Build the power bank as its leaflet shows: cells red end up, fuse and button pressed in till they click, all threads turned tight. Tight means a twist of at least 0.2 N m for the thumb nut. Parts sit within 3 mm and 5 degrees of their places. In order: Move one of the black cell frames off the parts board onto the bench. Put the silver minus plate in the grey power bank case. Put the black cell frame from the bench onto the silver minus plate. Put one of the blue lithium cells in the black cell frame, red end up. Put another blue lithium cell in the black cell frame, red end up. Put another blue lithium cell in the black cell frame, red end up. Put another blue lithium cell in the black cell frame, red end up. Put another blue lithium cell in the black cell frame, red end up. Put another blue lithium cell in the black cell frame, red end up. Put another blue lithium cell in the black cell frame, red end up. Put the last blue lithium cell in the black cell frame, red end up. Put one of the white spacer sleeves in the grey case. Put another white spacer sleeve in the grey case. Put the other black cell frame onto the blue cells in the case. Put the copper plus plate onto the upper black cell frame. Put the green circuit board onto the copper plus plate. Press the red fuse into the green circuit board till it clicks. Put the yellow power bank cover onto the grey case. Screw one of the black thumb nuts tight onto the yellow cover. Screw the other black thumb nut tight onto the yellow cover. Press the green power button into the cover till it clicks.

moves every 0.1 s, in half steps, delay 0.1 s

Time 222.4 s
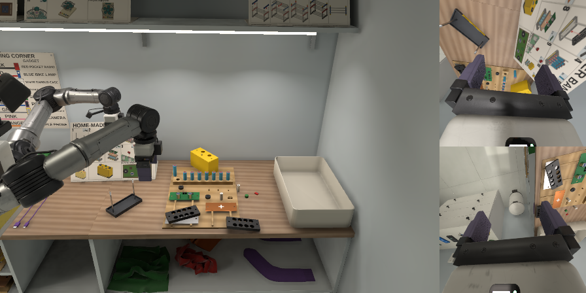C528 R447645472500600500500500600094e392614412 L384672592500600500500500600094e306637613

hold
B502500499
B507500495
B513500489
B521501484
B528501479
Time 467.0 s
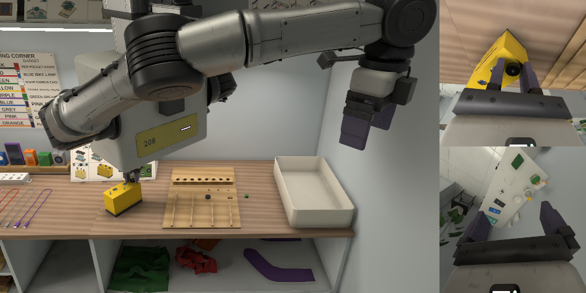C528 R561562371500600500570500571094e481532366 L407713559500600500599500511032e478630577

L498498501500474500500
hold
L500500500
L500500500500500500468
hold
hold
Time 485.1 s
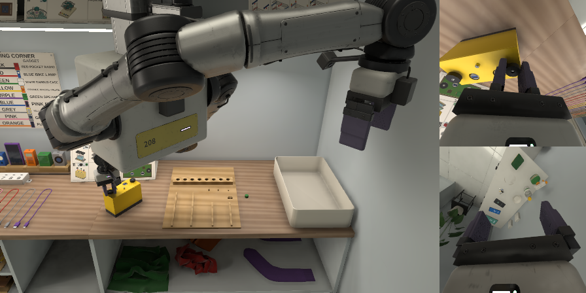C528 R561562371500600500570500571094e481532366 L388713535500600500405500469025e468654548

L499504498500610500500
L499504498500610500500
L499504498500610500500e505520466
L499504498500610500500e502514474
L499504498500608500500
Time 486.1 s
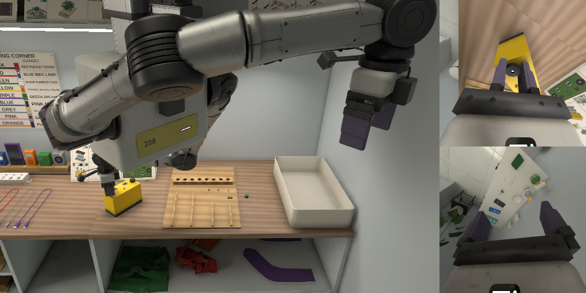C528 R561562371500600500570500571094e481532366 L388713535500600500472500596025e470663531

hold
L500500500
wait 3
L498500501500500500510
L498500501500500500507
hold
hold
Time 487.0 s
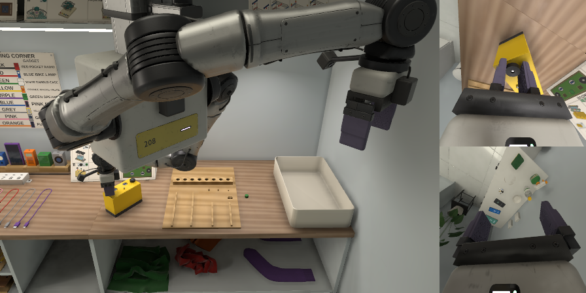C528 R561562371500600500570500571094e481532366 L388713535500600500473500596025e470663531

hold
hold
L502500499500496500500
L502502499500462500500
L500504500500420500500
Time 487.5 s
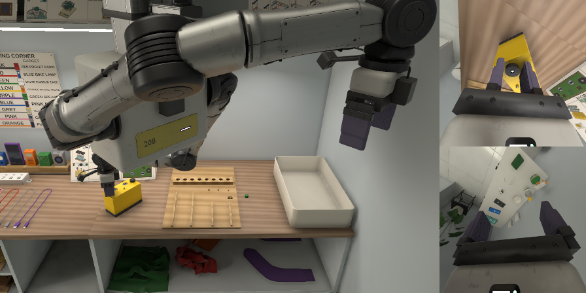C528 R561562371500600500570500571094e481532366 L388713535500600500463500593032e470662532

L498502501500396500500
L500500500500388500500
L500500500500388500500
L500500500500386500500
L498500501500388500500
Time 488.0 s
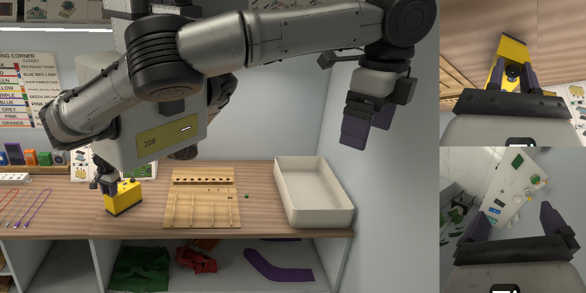C528 R561562371500600500570500571094e481532366 L388713535500600500402500520032e469656545

L500498500499388498500
L501500502499388498500
L500500500500386500500
L500500500500388500500e490474528
L500498500499388498500
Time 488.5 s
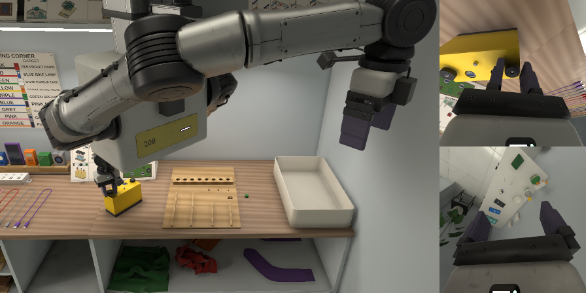C528 R561562371500600500570500571094e481532366 L388713535500600501432500427032e466649554

L500498500499388498500
L500498500500388500500
L500500500498386501500
L500500500497386499500e487474518
L500500500500388500500
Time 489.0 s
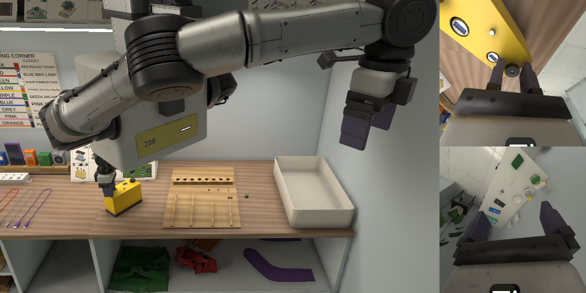C528 R561562371500600500570500571094e481532366 L388713535500600500527500404032e462641560

L500500500500388500500
L500500500500386500500
L498498501500388500500
L500498500500388500500e485478510
L500498500500388500500e497494504
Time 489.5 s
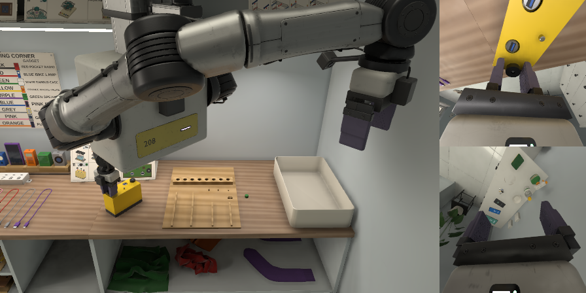C528 R561562371500600500570500571094e481532366 L388713535500600500596500473032e457634564

L502500499500386500500e498498501
L502502499500388500500e500502500
L498500501500388500500e500502500
L500500500500388500500e502502499
L500498500500388500500e500498500
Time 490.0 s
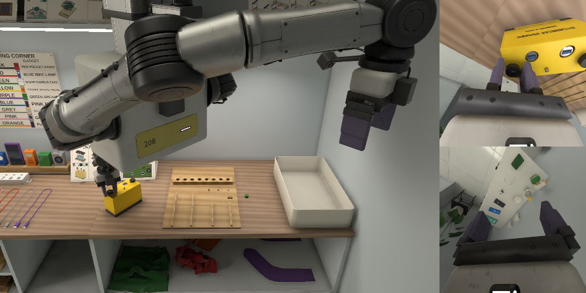C528 R561562371500600500570500571094e481532366 L388713535500600500573500568032e457634564

L500500500500386500500e500500500
L500500500500386500500
L500500500500390500500
L498498501500412500500e488480506
L500500500500440500500
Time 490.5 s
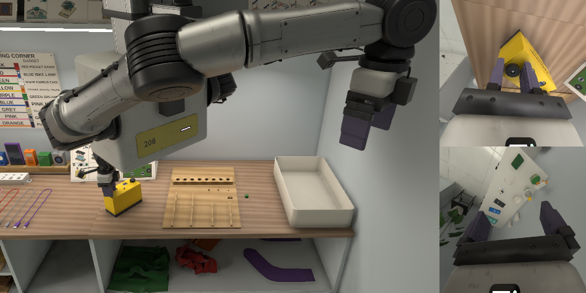C528 R561562371500600500570500571094e481532366 L388713535500600500486500599032e455630566

L502500499500470500500
L500500500500490500500
hold
L500500500500500500468
L500500500
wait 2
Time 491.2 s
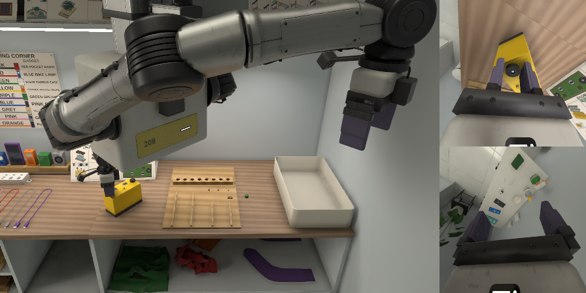C528 R561562371500600500570500571094e481532366 L388713535500600500472500596032e454630566

hold
hold
L500500500500504500500
L500500500500536500500
L500500500500580500500
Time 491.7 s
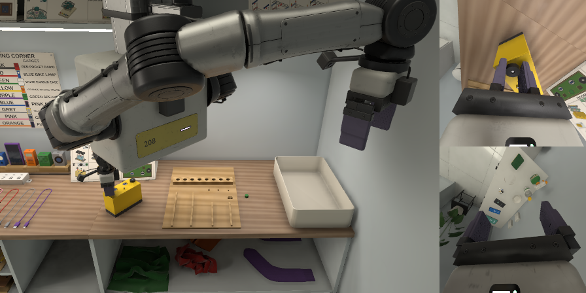C528 R561562371500600500570500571094e481532366 L388713535500600500476500597025e455630566

L500500500500606500500e518528491
L500500500500612500500
L500500500500612500500
L499500498500614500500e519528484
L499500498500614500500
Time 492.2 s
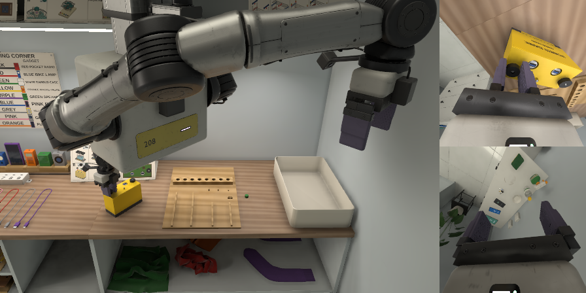C528 R561562371500600500570500571094e481532366 L388713535500600500565500576025e459637563

R500500500 L499500498500612500500
L499500498500612500500e518530482
L499500498500612500500
L499500498500612500500
L499500498500612500500e516530474
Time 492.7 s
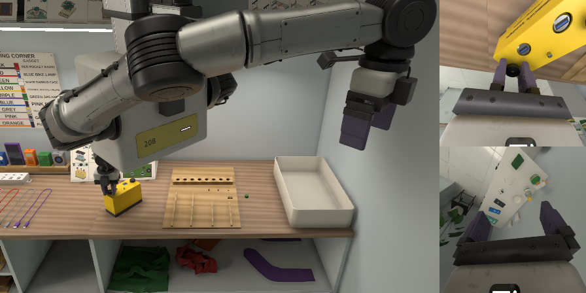C528 R561562371500600500570500571094e481532366 L388713535500600500599500484025e463644558

L499500498500614500500
L499500498500614500500
L499500498500612500500e513530469
L499500498500612500500
L499500498500612500500
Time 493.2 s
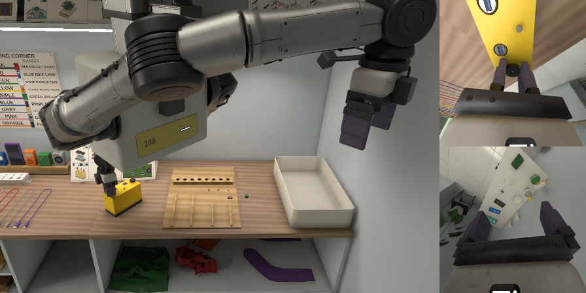C528 R561562371500600500570500571094e481532366 L388713535500600500537500407025e467652550

L499500498500612500500e511530461
L499500498500614500500
L499500498500614500500
L500500500500612500500
L500500500502612499500e501510479
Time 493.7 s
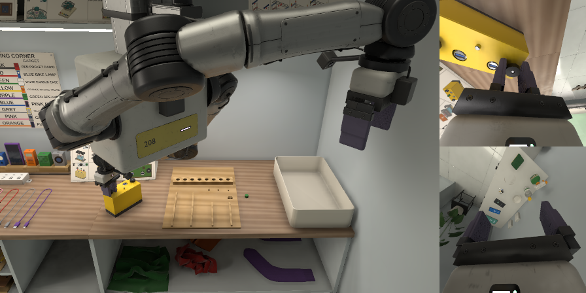C528 R561562371500600500570500571094e481532366 L388713535500600500440500420025e470659540

L500502500502612499500e499502494
L500502500500612500500e497498499
L500502500500614500500e499500498
L500502500500614500500e499498503
L500502500500614500500e498500501
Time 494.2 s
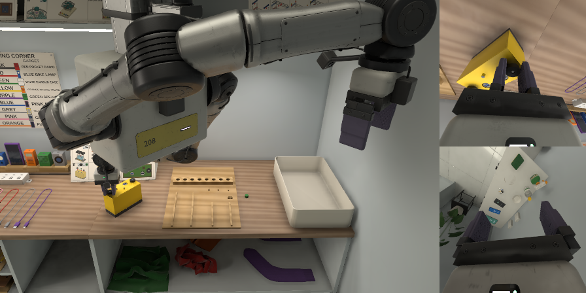C528 R561562371500600500570500571094e481532366 L388713535500600500400500510025e470659539

L500502500500612500500e499504494
L500502500500612500500
L500502500500610500500
L500502500500590500500
L500502500500560500500
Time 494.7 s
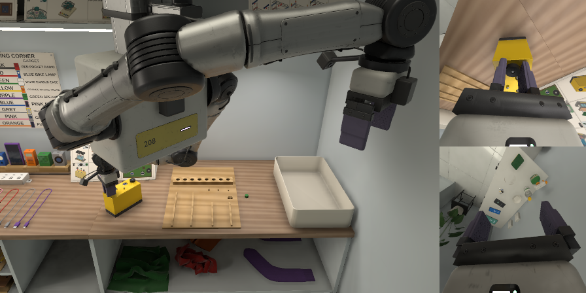C528 R561562371500600500570500571094e481532366 L388713535500600500454500589025e470662532

L500502500500530500500
hold
hold
L500502500500500500510
L500502500500500500507
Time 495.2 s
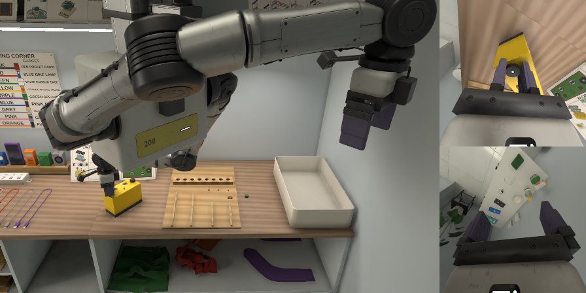C528 R561562371500600500570500571094e481532366 L388713535500600500473500596025e470663531

hold
hold
hold
hold
L500498500500496500500
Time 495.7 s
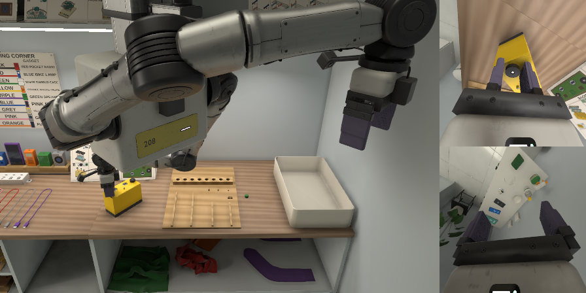C528 R561562371500600500570500571094e481532366 L388713535500600500473500596032e470663530

L500498500500462500500
L500500500500418500500
L501500502500394500500
L501498502500388500500
L500498500500388500500
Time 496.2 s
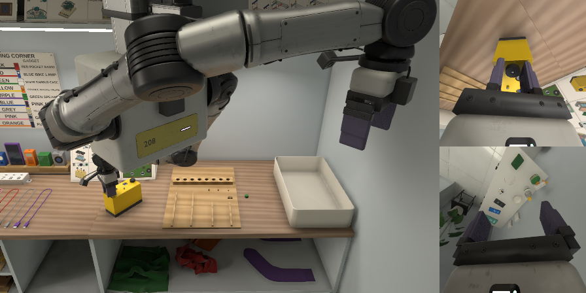C528 R561562371500600500570500571094e481532366 L388713535500600500424500565032e470659540

L500500500500388500500
L500500500499388498500
L500498500499388498500
L498498501500388500500
L500500500498388501500
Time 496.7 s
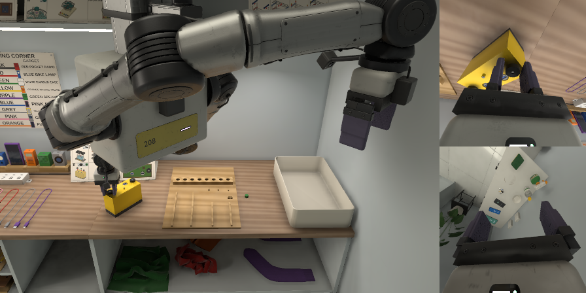C528 R561562371500600500570500571094e481532366 L388713535500600501405500470032e467652551

L500500500499386498500
L500498500499386498500e486474525
L497498499500388500500
L502500499500388500500
L500498500500388500500
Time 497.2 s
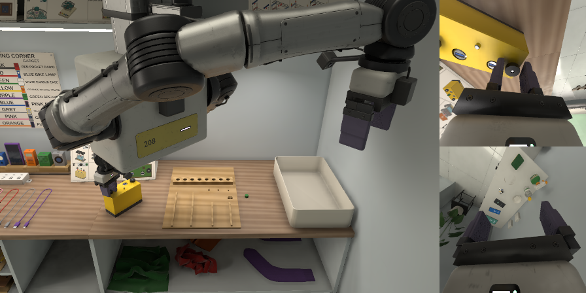C528 R561562371500600500570500571094e481532366 L388713535500600500476500403032e463644558

L500498500499386498500
L500500500499388498500
L500500500500388500500e485476514
L500500500498388501500
L500500500500386500500
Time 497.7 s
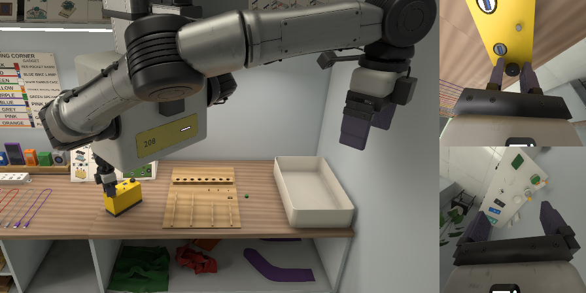C528 R561562371500600500570500571094e481532366 L388713535500600500571500429032e459637563

L499498503500386500500e483474511
L500498500500388500500e495492503
L502500499500388500500e502502499
L502500499500388500500e502504499
L498498501500388500500e498498501
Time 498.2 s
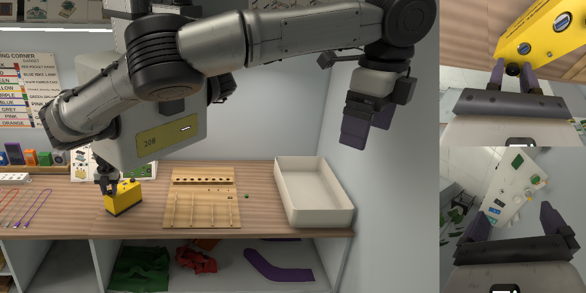C528 R561562371500600500570500571094e481531366 L388713535500600500597500524032e457634564

L498500501500388500500e498498501
L500500500500386500500e502504499
L502500499500386500500e500500500
L500500500500388500500
L498498501500390500500
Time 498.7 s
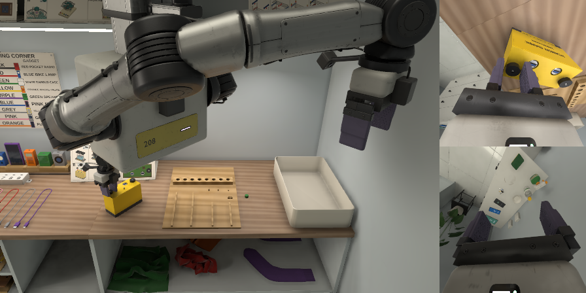C528 R561562371500600500570500571094e481531366 L388713535500600500530500595032e457632565

L498498501500410500500e486482507
L500498500500440500500
L502500499500470500500
L500500500
hold
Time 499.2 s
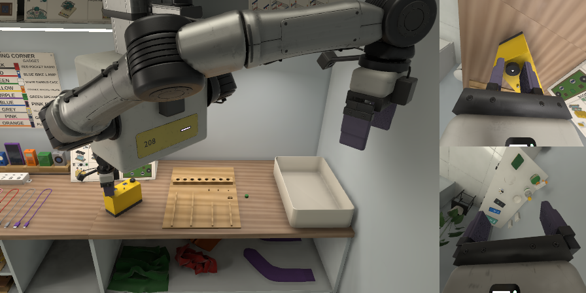C528 R561562371500600500570500571094e481532366 L388712535500600500473500596032e455629566

L500500500500500500468
L500500500
hold
hold
hold
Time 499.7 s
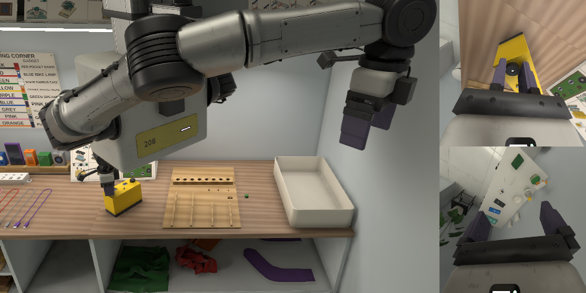C528 R561562371500600500570500571094e481532366 L388712535500600500472500596025e455629566

hold
L500500500499504498500
L500500500499538498500
L500500500500580500500
L500500500500606500500e520528490
L500500500500612500500
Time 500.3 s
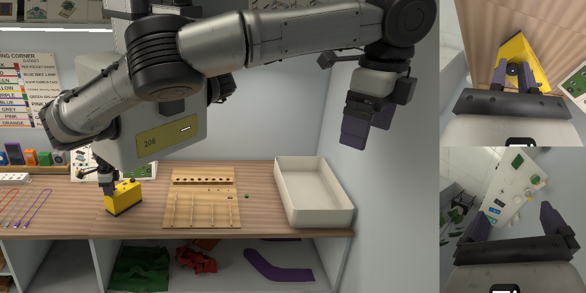C528 R561562371500600500570500571094e481532366 L388712535500600500510500600025e456632565

L500500500500612500500
L500500500500612500500
L499500498500612500500e519530484
L499500498500614500500
L499500498500612500500
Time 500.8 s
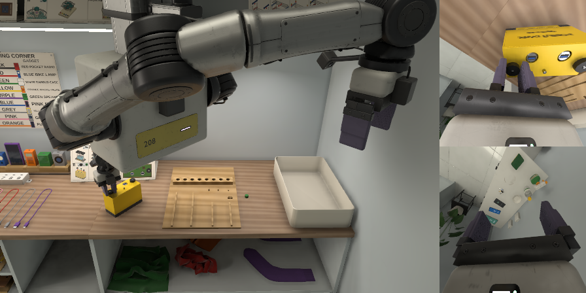C528 R561562371500600500570500571094e481532366 L388712535500600500590500544025e461640561

L499500498500614500500e518530477
L499500498500614500500
L499500498500614500500
L499500498500612500500e516532474
L499500498500612500500
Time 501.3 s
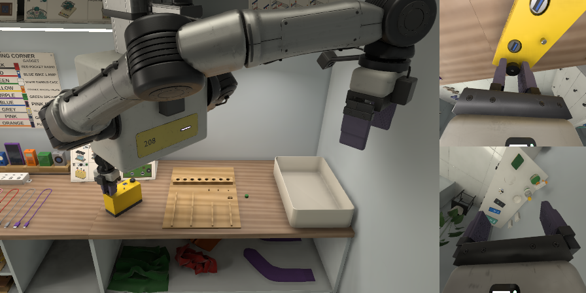C528 R561562371500600500570500571094e481532366 L388712535500600500584500445025e465647555

L499500498500612500500
L499500498500612500500e513530464
L499500498501612502500
L499502498501612502500
L499502498500614500500
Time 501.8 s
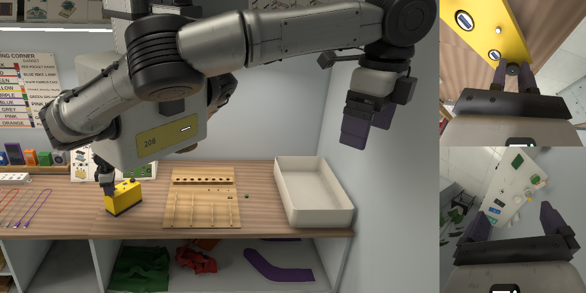C528 R561562371500600500570500571094e481532366 L388713535500600500497500400025e469655547

L499502498500614500500e508528453
L500502500500612500500
L500502500500612500500e502510481
L500502500500612500500e499500498
L500502500500612500500e498500501
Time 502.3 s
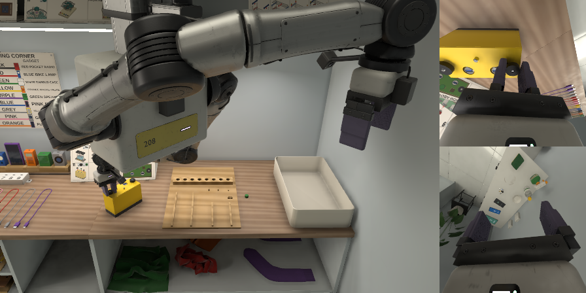C528 R561562371500600500570500571094e481532366 L388713535500600500413500450025e470659539

L500502500500614500500e499502498
L500502500500612500500e499498503
L500502500500612500500e498498501
L500502500500614500500e499504494
L500502500500614500500
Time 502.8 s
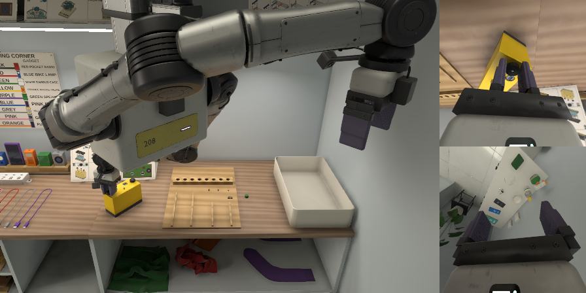C528 R561562371500600500570500571094e481532366 L388713535500600500412500548025e470660539

L500502500500610500500
L500502500500588500500
L500502500500560500500
L502502499500530500500
hold
